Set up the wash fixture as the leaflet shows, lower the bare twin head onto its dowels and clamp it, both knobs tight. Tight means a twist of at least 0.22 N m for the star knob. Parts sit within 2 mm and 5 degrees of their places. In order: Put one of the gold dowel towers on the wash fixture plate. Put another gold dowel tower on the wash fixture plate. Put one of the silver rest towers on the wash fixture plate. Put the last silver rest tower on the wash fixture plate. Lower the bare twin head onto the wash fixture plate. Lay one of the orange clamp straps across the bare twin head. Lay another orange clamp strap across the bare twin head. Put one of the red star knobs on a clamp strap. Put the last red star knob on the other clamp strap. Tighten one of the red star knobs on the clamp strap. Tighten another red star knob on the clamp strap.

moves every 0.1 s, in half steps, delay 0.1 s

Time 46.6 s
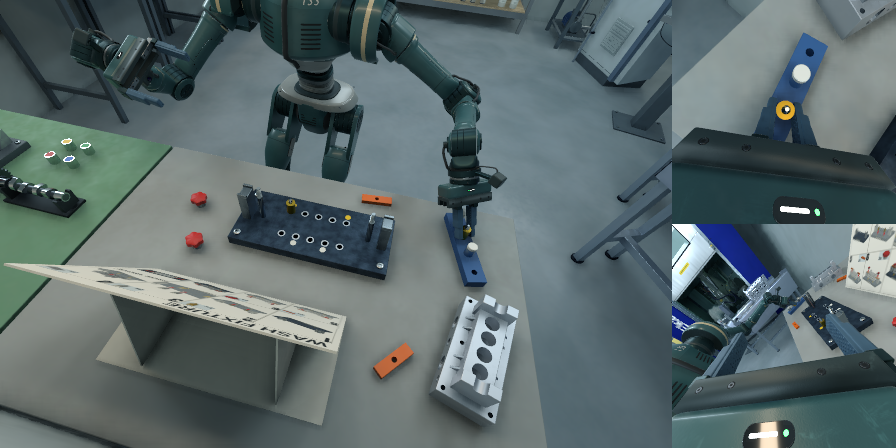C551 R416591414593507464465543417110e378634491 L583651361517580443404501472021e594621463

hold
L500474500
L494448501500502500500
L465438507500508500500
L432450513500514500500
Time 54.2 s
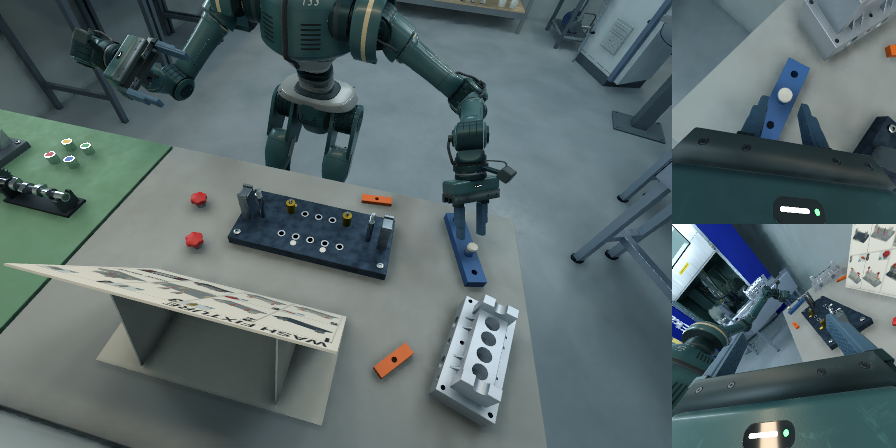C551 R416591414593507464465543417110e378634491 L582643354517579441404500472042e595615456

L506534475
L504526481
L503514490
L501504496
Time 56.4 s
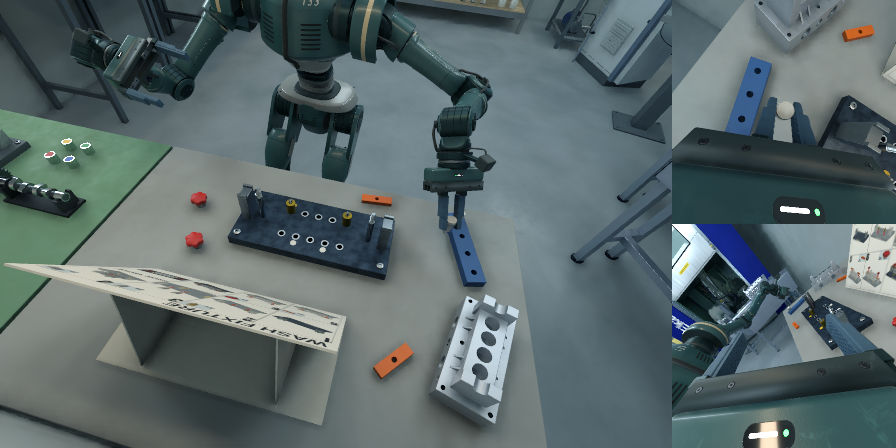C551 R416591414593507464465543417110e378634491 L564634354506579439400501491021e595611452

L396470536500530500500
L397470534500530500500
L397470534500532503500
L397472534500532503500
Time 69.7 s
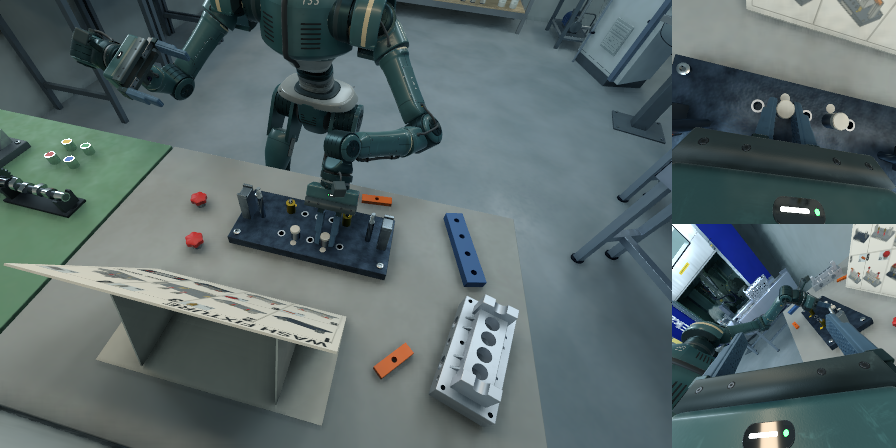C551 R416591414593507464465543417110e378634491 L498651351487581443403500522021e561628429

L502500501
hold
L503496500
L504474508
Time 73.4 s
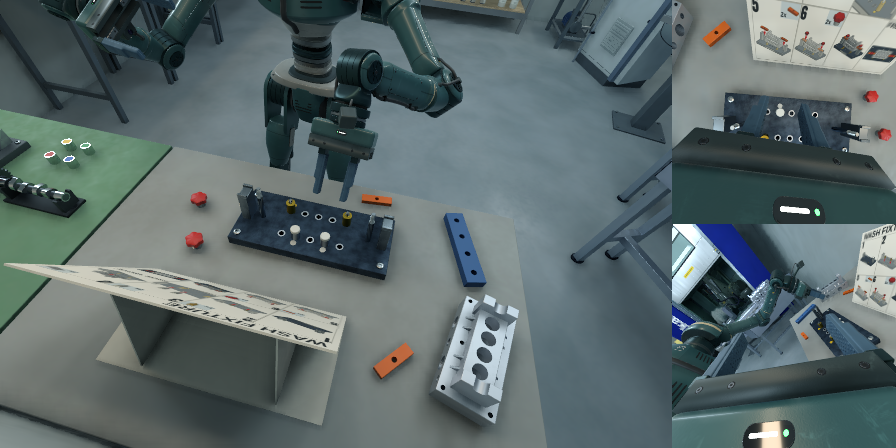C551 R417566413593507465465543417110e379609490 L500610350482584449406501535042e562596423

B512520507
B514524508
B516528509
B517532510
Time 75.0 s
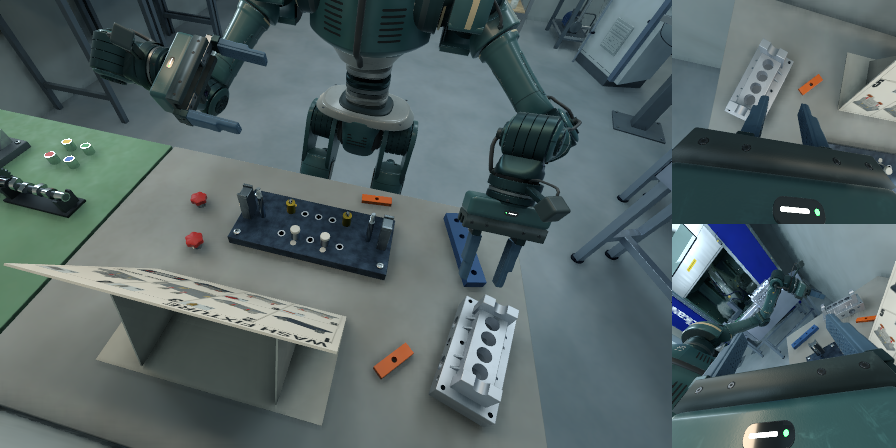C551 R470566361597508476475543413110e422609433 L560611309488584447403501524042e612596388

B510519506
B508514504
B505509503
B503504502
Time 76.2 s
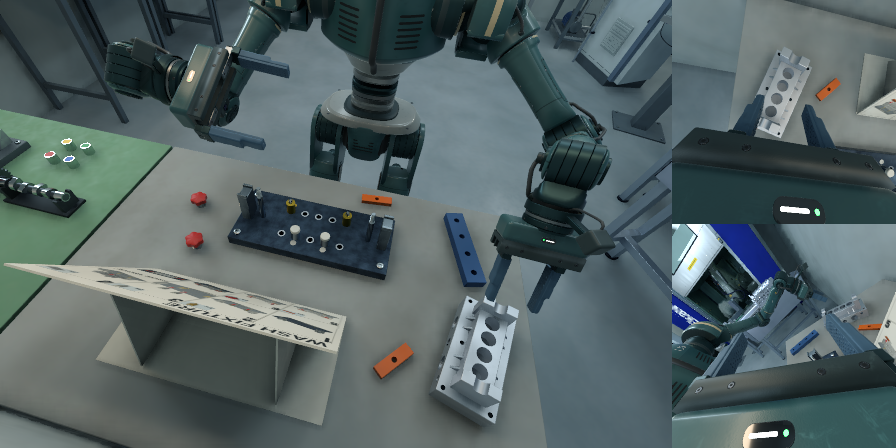C551 R479566353597507478477543413110e431609423 L572616301485586451405501531058e622596383

L507576476510530497500
L502570477507522497500
L494558478
L491544481502504501500
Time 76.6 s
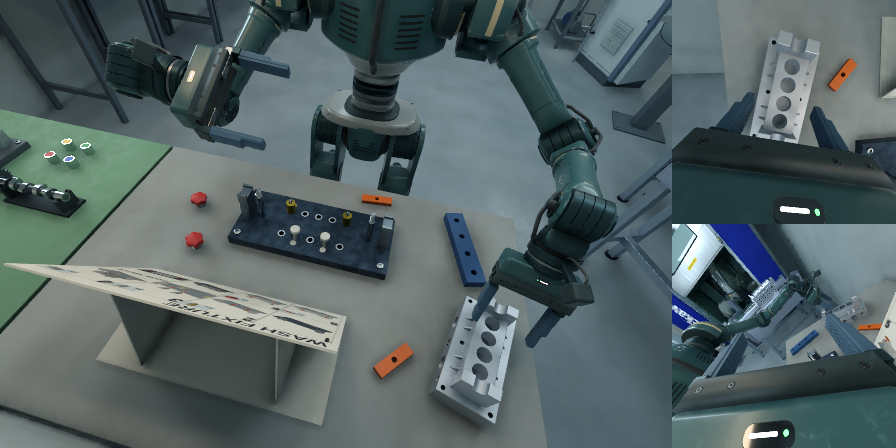C551 R480566353597508478477543413110e431609423 L573631296478589460412500548078e620597383

L494524488
L498508496
hold
hold
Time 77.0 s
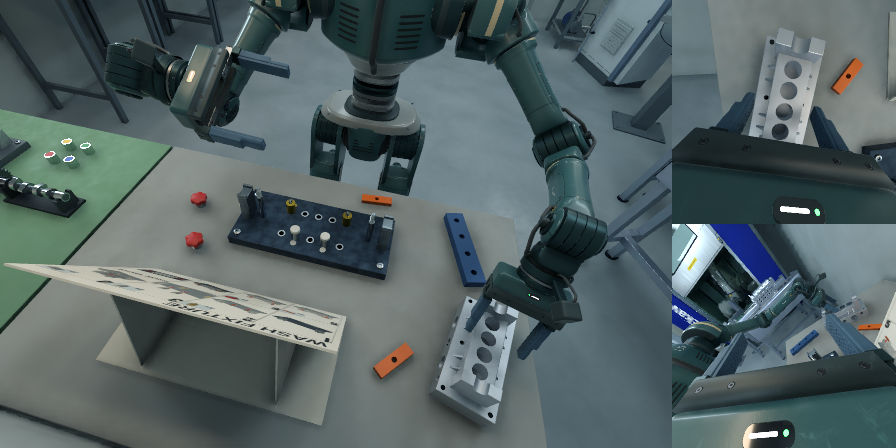C551 R479566353597508478477543413110e431609423 L572636294477589461413499549078e617599382

L495514497498500499500
L490530493
L485540490
L488536486
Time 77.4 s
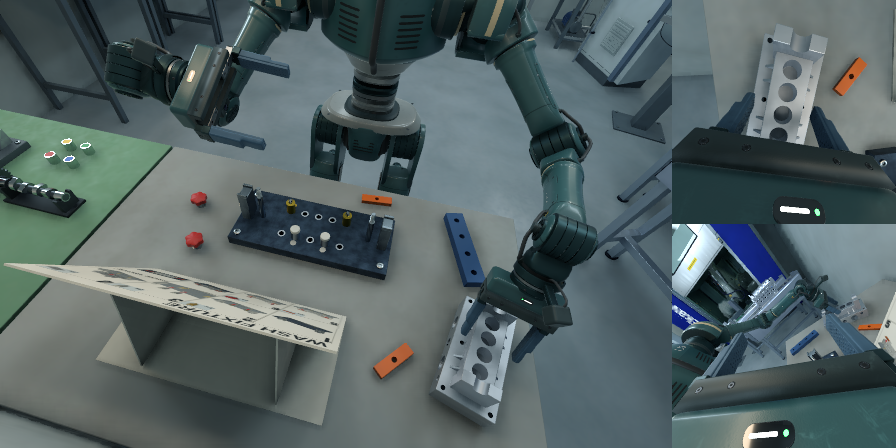C551 R479566353597508478477543413110e431609423 L571640293478589460413500549078e616600382

L492530487500498500500
L494522491
L496512495
hold
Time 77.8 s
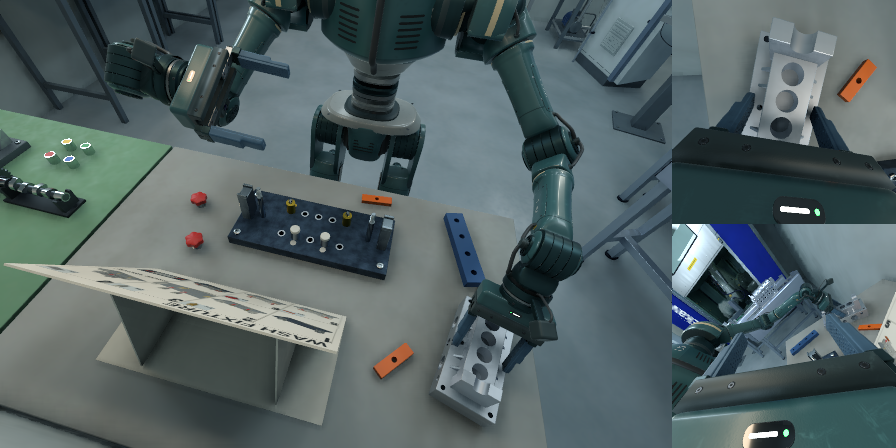C551 R479566353597508478477543413110e431609423 L569646291478589460412500548078e613601381

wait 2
L500502500500500500460
L500502500500500500460
L500500500500500500460
L501500498500500500460
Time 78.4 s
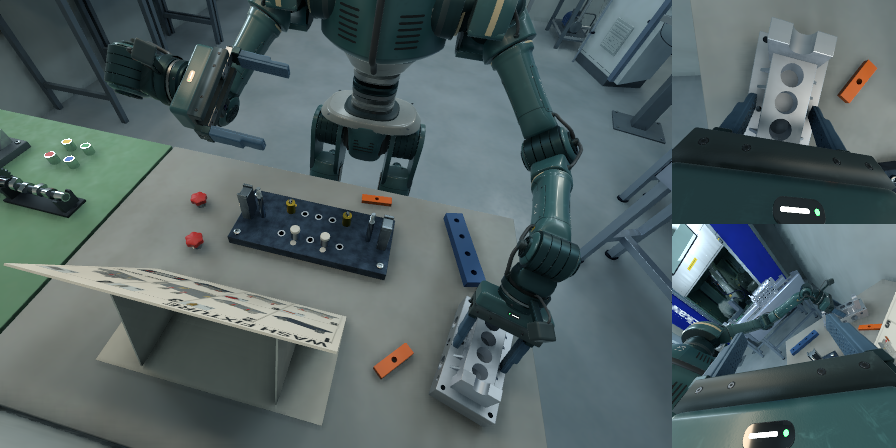C551 R479566353597507478477543413110e431609423 L569646290478589460412500548068e612601381

L501500498500500500460
L499500502500500500460
L499500502500500500490
L499500502500500500490
L499500502500500500490
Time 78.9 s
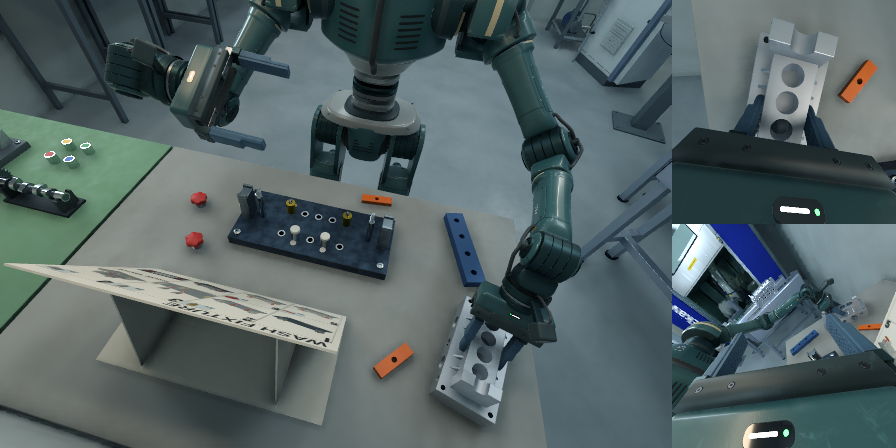C551 R480566353597508478477543413110e431609423 L569646290478589460413500549052e612601381

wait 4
L493474507500502500500
L482448514500506500500
L459424532498516499500
L438406549494522501500e508492499
L426398565495524504500
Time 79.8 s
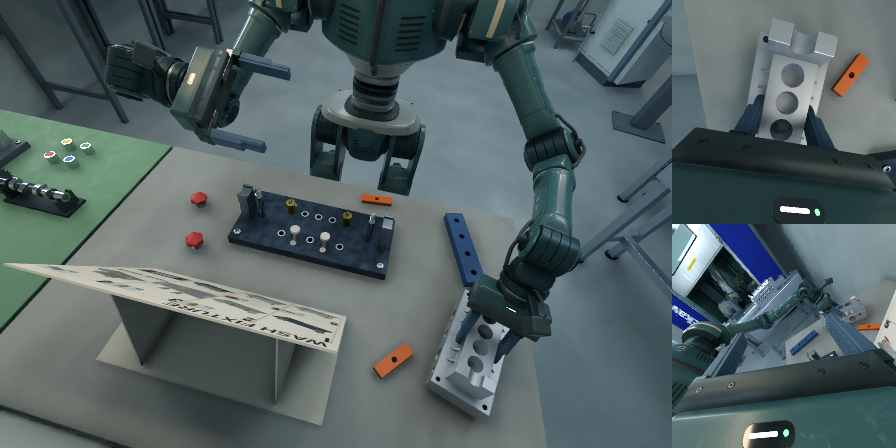C551 R480567352597508478477543413110e431609423 L566642294478590463415500553052e613600380

L426406565495526504500
L426414562495528504500
L423426566496530502500
L419428568496530502500
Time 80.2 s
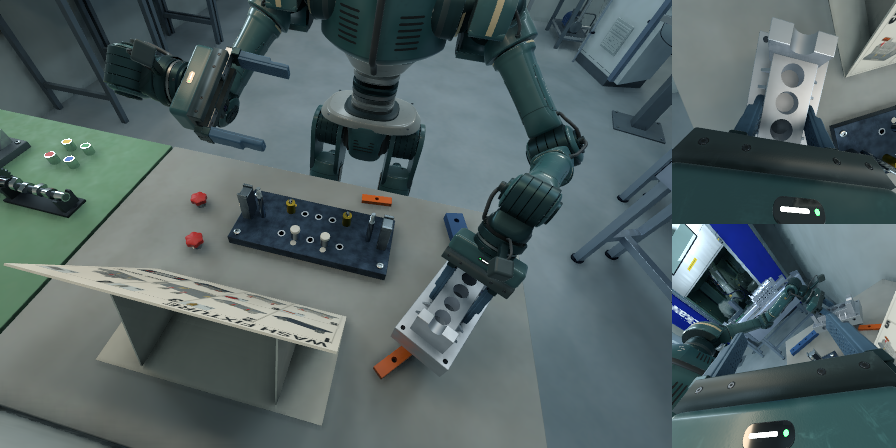C551 R480567352597508478477543413110e431609423 L551628307471590468426500568052e614600380

L418428567495532504500
L417434568497534505500
L418438569498534503500
L419444572498534503500e453500483
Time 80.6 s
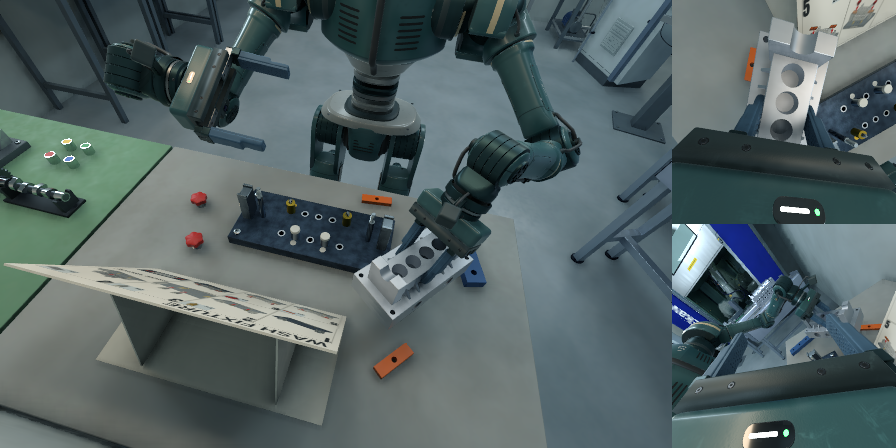C551 R480567352597508478477543413110e431609423 L534619321463590475444500583052e609599377

L418450574498534503500e449502485
L418456574498534503500e447498484
L420458571499534502500e447492482
L422460567499536502500e444490482
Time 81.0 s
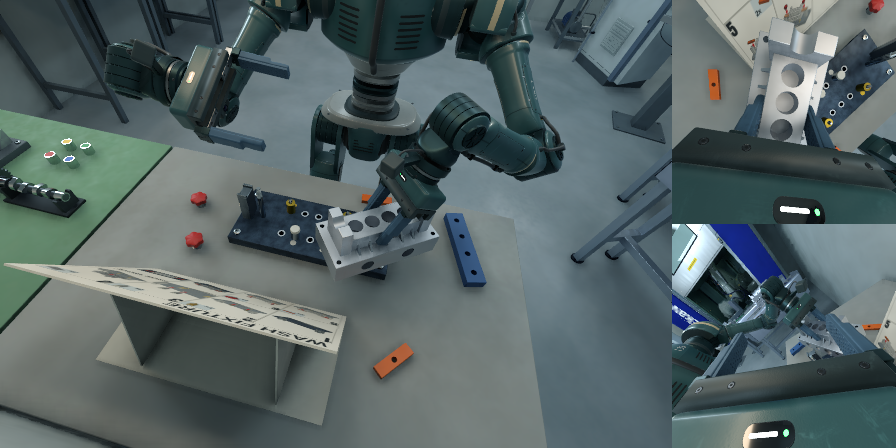C551 R479567352597508478477543413110e431609423 L517612335458589484466500594052e599599374

L426466562499536502500e444488485
L430478560499536502500e448492490
L438492559499536502500e454498496
L450514563499536502500e468510504
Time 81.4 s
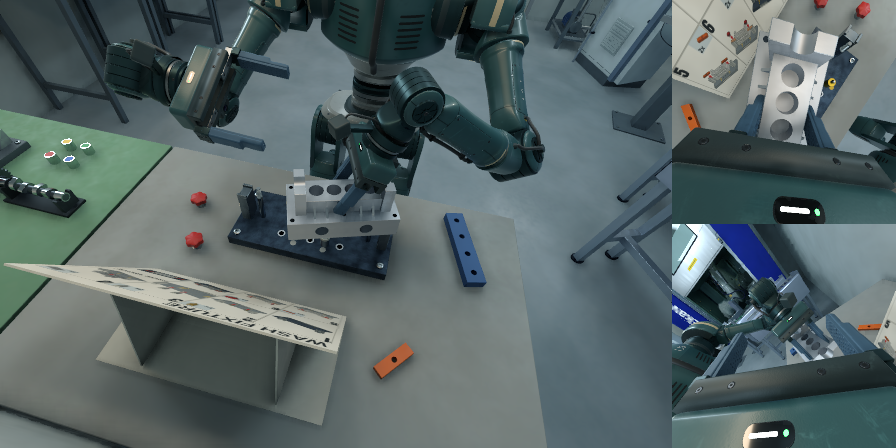C551 R479567352597507478477543413110e431609423 L500608348455589496491500600052e586597371

L462534564499536502500e479520512
L475548559500530500500e490526517
L482548549500524500500e496524516
L492542531500514500500e502520514
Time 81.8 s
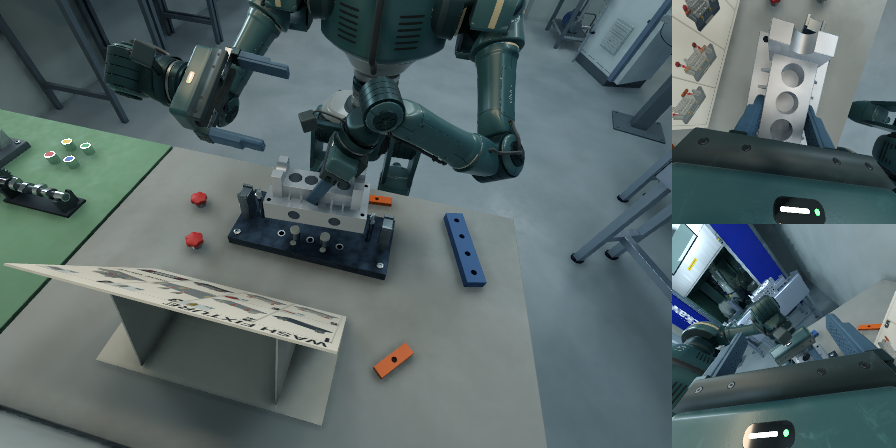C551 R479567352597507478477543413110e431609423 L491617360455589507517501599052e581602373

L498530516e506516509
L502510504500502500500e506506505
Le503500500
hold
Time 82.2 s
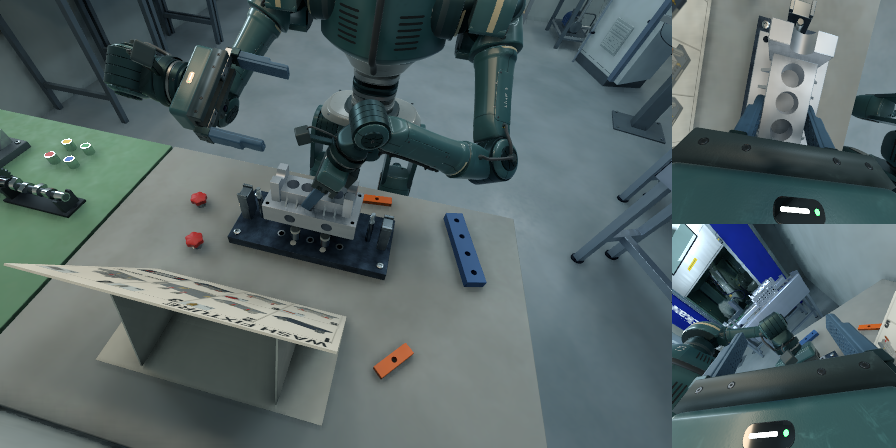C551 R479567352597507478477543413110e431609423 L489626364456589510523500597052e581606376

hold
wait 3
L503484502
hold
hold
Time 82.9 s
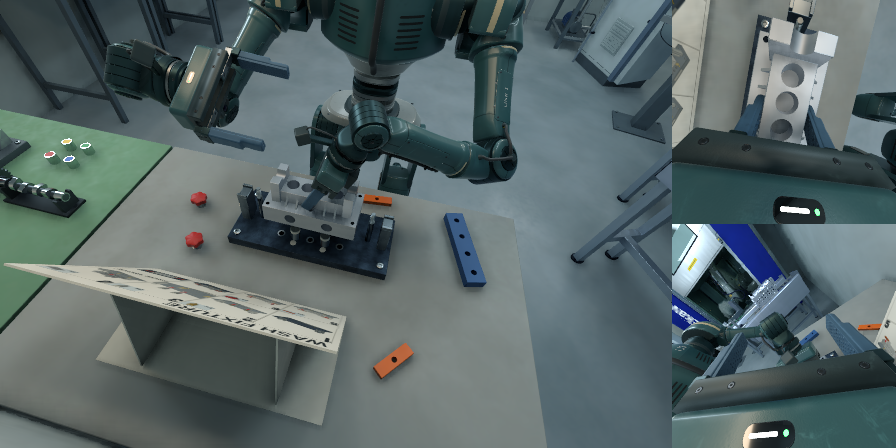C551 R479567352597507478477543413110e431609423 L489626364456589511524500597052e581606376

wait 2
L502488501
L500492500
L499496502500500500500
L499496502500500497500
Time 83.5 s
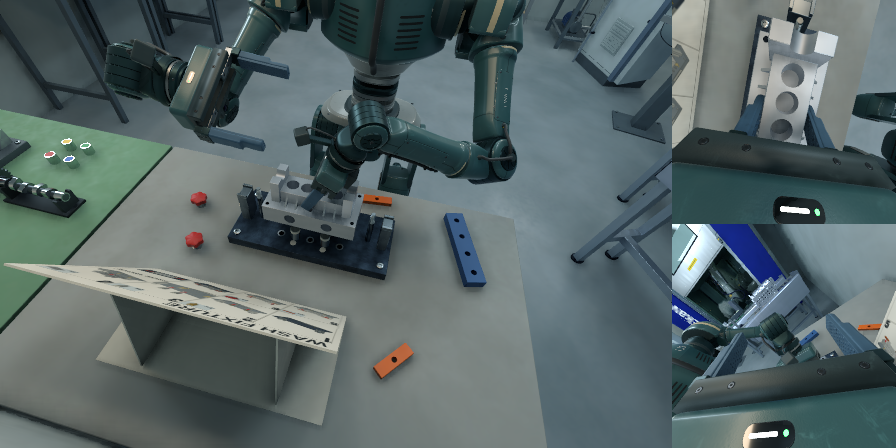C551 R479567352597507478477543413110e431609423 L489627364456589511524500597052e581606376

L500496503
L502496501
L503498502
L503498502
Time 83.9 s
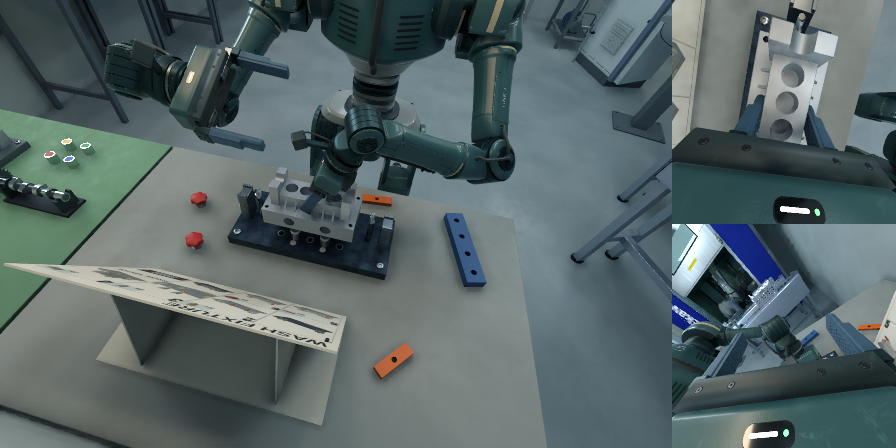C551 R479567352597507478477543413110e431609423 L489629365457590511524500597052e580606376

L502498501
L503498500
L502498501
L503498502
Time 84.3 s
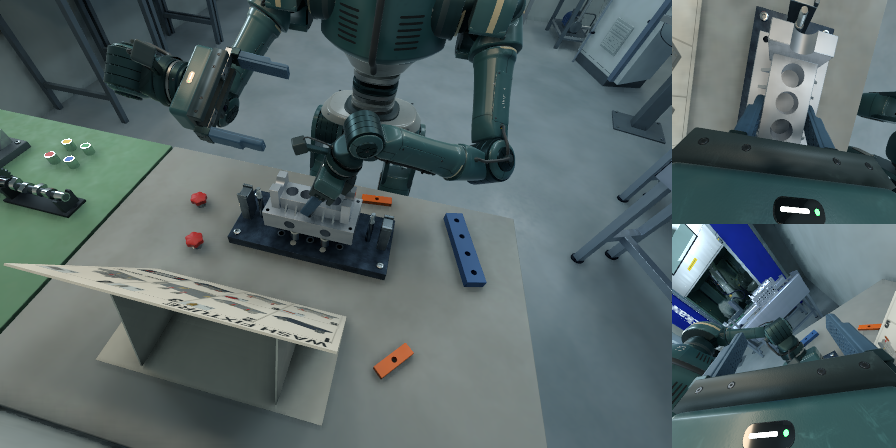C551 R479567352597507478477543413110e431609423 L489631364457590511524500597052e581607377

L502498501
L502498501
L500500503
L500504503
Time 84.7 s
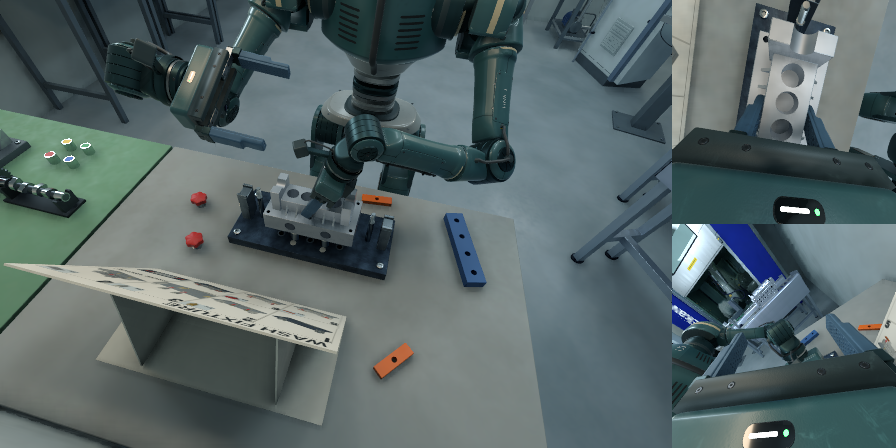C551 R480566353597508478477543413110e431609423 L489632364457590511524500597052e581607378

L500506503
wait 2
R500500500500500500460 L499508502500500500526
R499498502500500500460 L499500502
R500498500500500500460 L504500501
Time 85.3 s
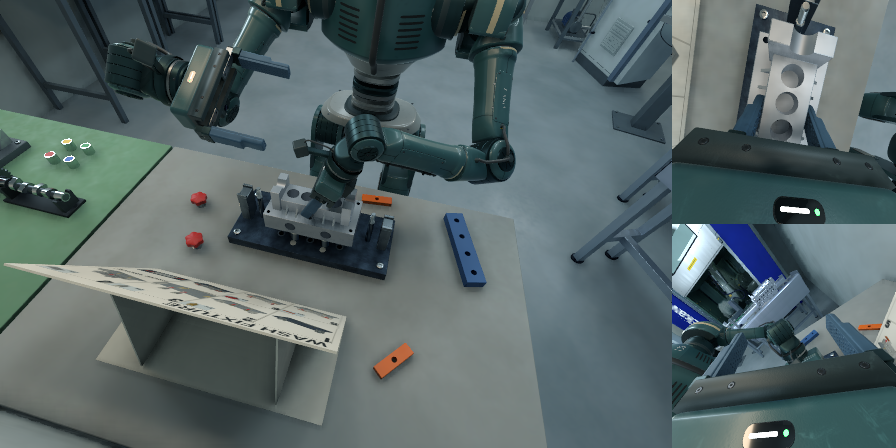C551 R480567353597508478477543413108e431609423 L488632364456589511524500597058e581607378

R500498500500500500460 L506496499
R500500500500500500460 L511476498
R500500500500500500465 L516452492500498500500
L518436471499494502500
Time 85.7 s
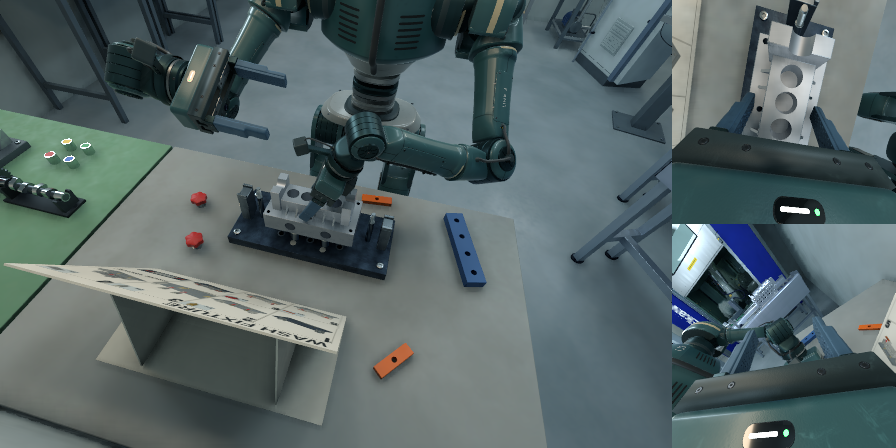C551 R480566353597508478477543413072e431609423 L489630364457589511524500597078e581606377

L513436448499490502500
L503458421500484503500
L493484404501478506500
L497504397500474507500
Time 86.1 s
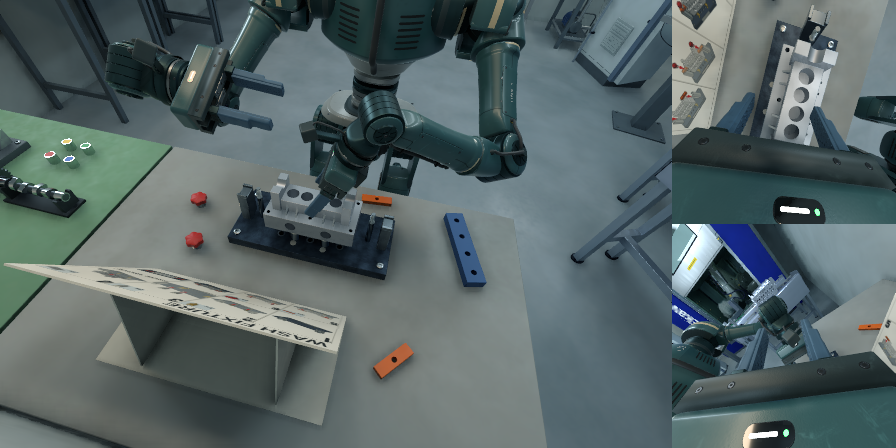C551 R480566353597508478477543413046e431609423 L492618354455589507517501599078e582600372

L511514399498474506500
L538530416498474506500
L562544438497474508500
L578552453497474508500e568536529
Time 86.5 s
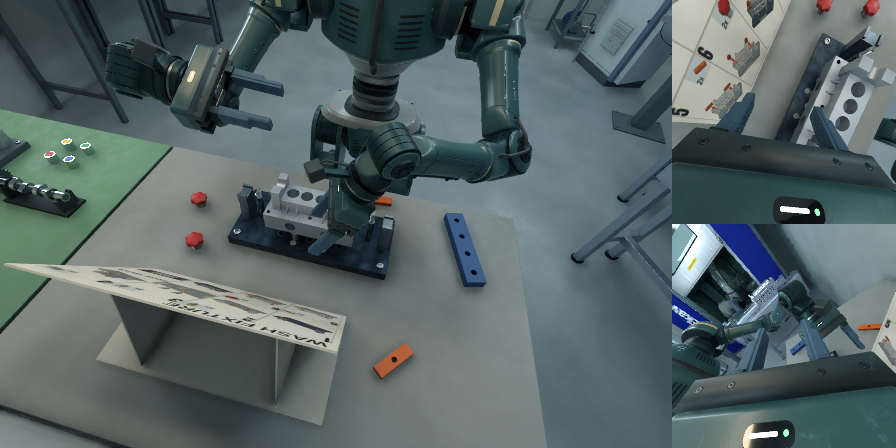C551 R479567353597508478477543413046e431609423 L494621335450587498499501600078e583598371

R504500505 L579552458498476506500e565534532
R517502524497498508500 L570548464498478506500
R534506549496494516500 L561542470499482504500
R553520567494492525500 L549532476498486503500
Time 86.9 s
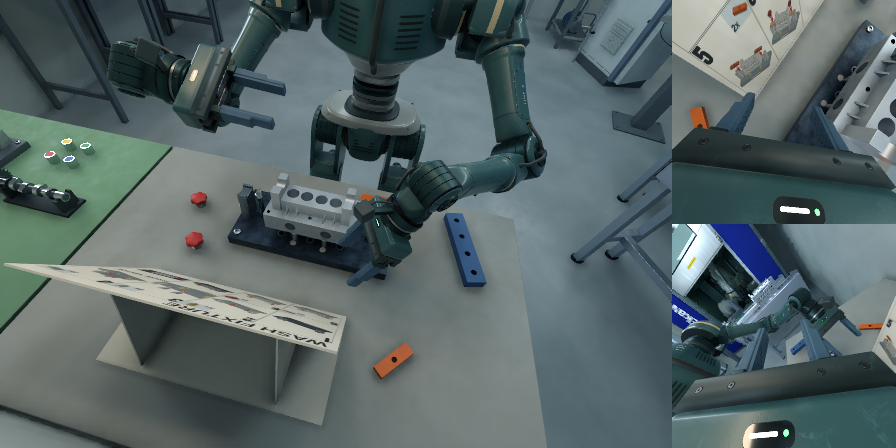C551 R481567355597509479477542412046e431610424 L510631326447584488481502598078e597605377

R564540573493490530500 L537522482499488502500
R562566562494490533500 L520512490
R557588548494490533500e506522529
R552598537493490530500 L500502500
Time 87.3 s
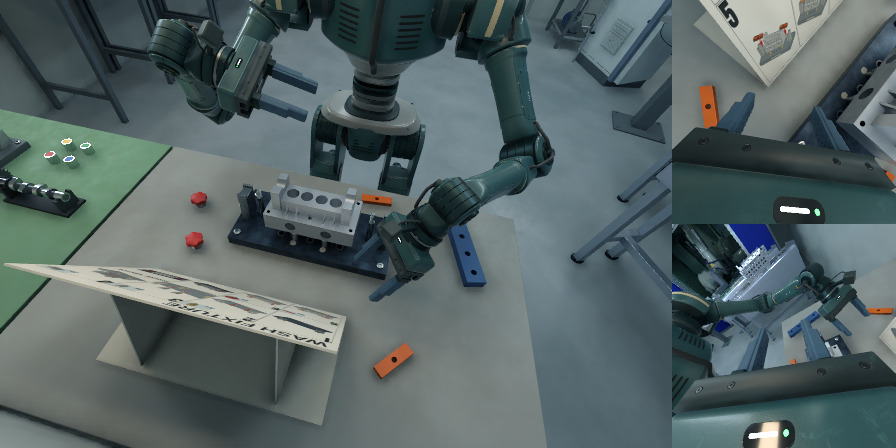C551 R493575369595528484475533409046e428612430 L518636322447583483473502596078e602606380

R552602535493488530500
R552602535493488530500
R550602536493490530500
R549602535493490530500
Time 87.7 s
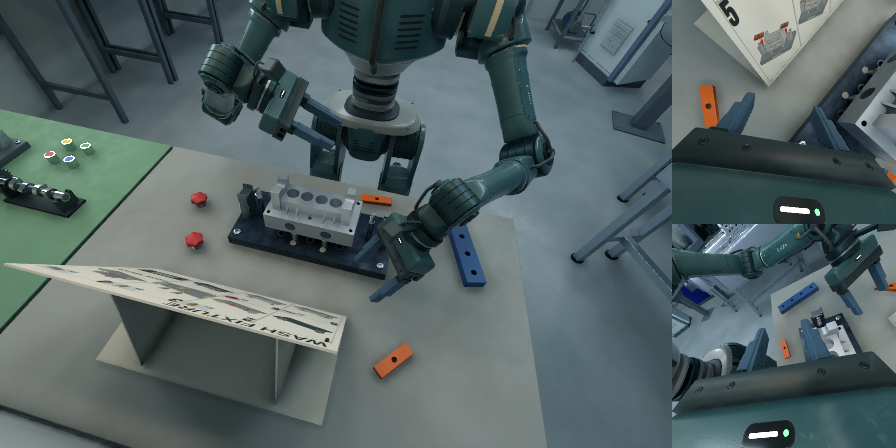C551 R504596377588546489476523406046e430617435 L518637322447583483473502596078e602606380

R549602535492490531500e517520517
R550600533492490531500
R550600533495490531500
R547600534493490530500
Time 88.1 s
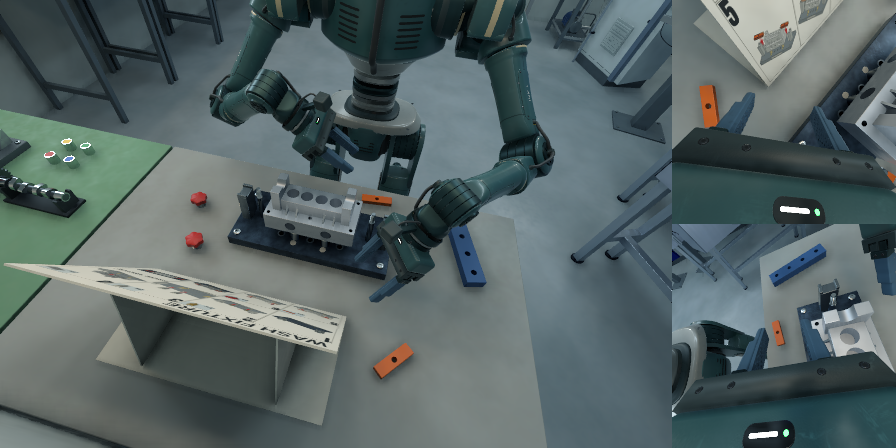C551 R514617384577564492479512403046e433621440 L518637322447583483473502596078e602606380

R547600534493492530500
R542590530495492528500e533520506
R537578527495492524500
R529562521496494519500
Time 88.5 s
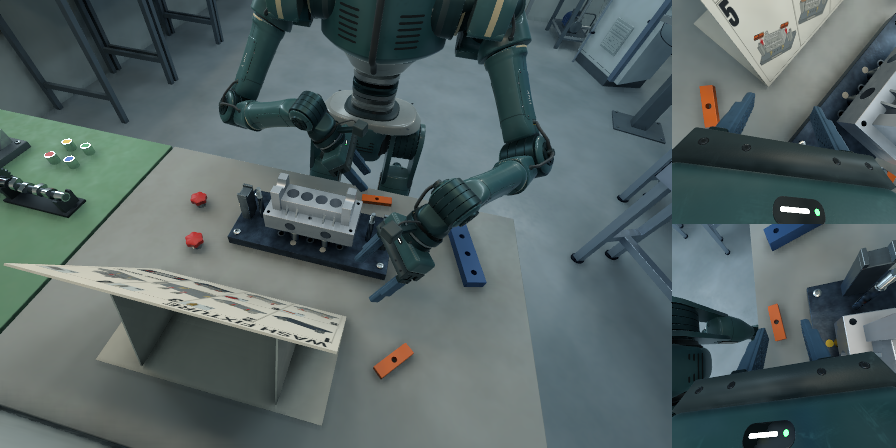C551 R524637391563578493484504401046e439624441 L518637322447583483473503596078e602606380

R523546516497496515500
R513526509
hold
R500500500500500500500
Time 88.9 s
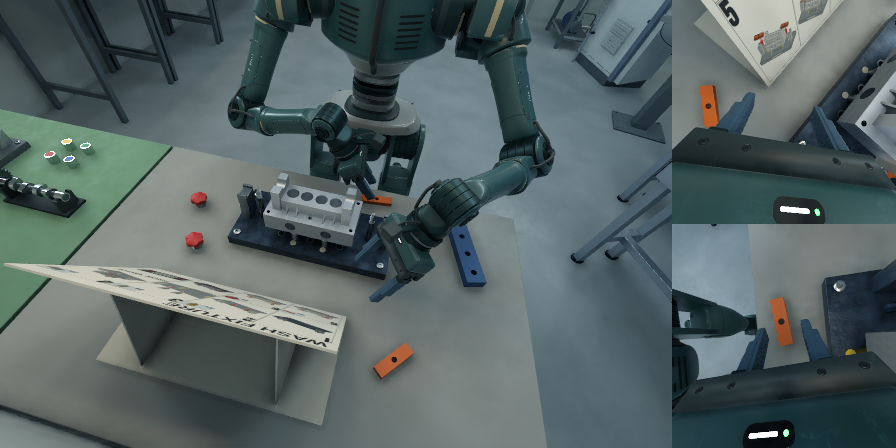C551 R529647395554584493487500401046e443626441 L518637322447583483473503596078e602606380

hold
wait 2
L501502498
hold
hold
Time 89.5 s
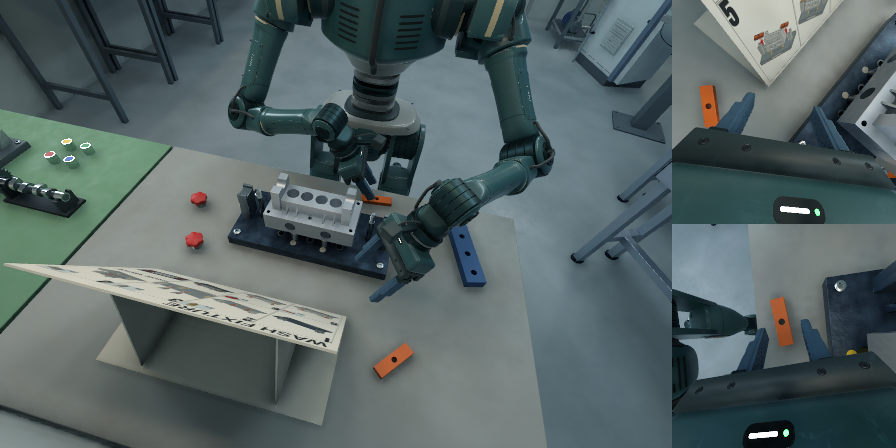C551 R529647395554584493487500401046e443626441 L518637322447583483473503596078e602606380

hold
R506514502499496502500
R514528505
R519536504500496500500
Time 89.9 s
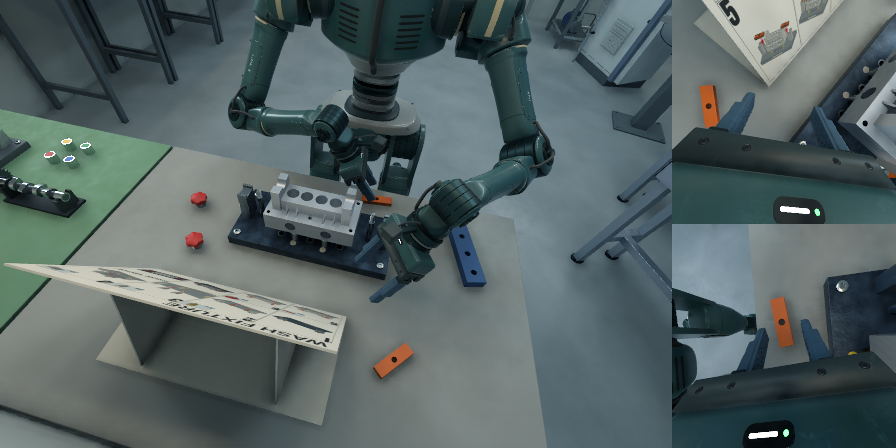C551 R529649395554584494489500401046e443627441 L518637322447583483473502596078e602606380

R520536502
R519530501500498500500
R514522500
hold
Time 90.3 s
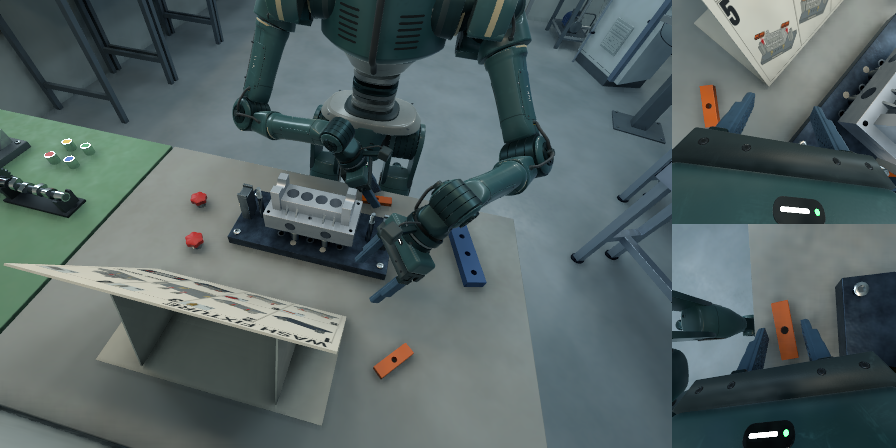C551 R534656395554584495490500400046e446628442 L519637322447583483473502596078e602606380

R503504500
hold
hold
R500500500500500500460
R500500500500500500460
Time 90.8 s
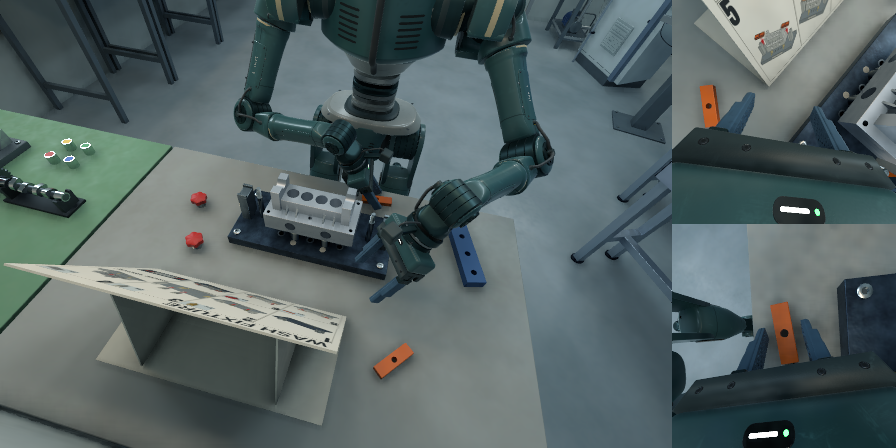C551 R534657395554584494490500400046e446628442 L519637322447583483473502596078e602606380

R500500500500500500460
R500500500500500500465
hold
hold
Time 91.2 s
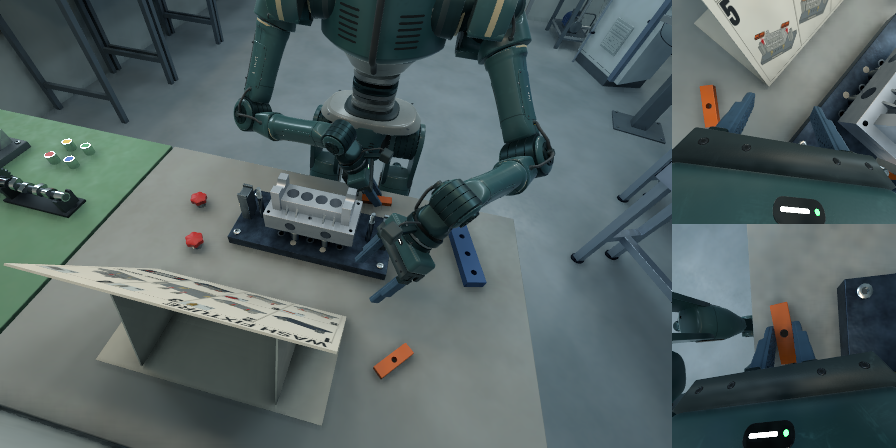C551 R534657395554584494490500400023e446628442 L519637322447583483473502596078e602606380

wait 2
R487472501 L514512473500492503468
R473446500500502500500 L531524446498482506500
R444436499500504500500e462486502 L546534425497474508500
R417444502e441480517 L552538414499470509500
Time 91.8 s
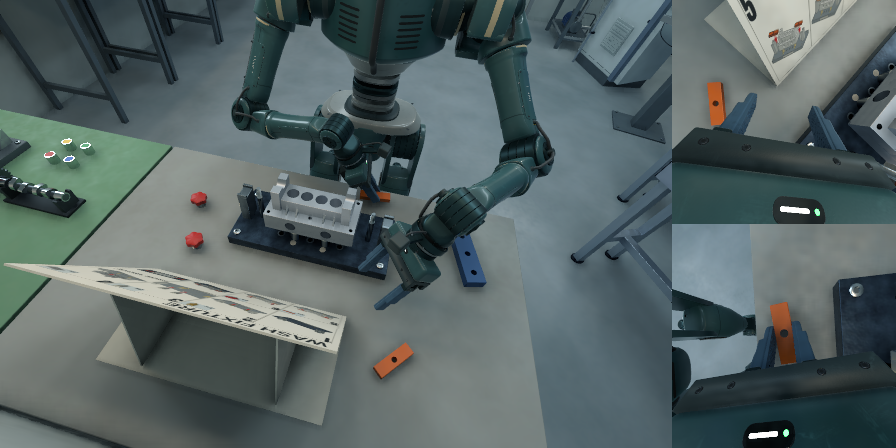C551 R531651395554584494490499401023e444627441 L521639316446582480467502595068e603607381

R399448504500504500500 L551536416499470509500
R394450503500504500500 L545532424498474506500
R394450503500504500500 L537526438498480506500
R394452503500504500500 L528518454499484504500
